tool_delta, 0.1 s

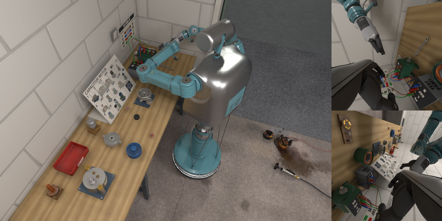R 38 1074 1504, -77 51 39, -45 0 -89, 32, tips 16 14 108, 16 79 109, 6 44 74. L -44 1054 1373, -73 67 14, -18 0 -98, 32, tips 16 -14 108, 16 -79 109, 6 -43 74. Base. Camera 1323, 1 79 61, 100 -2 0

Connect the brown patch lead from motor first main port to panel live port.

done
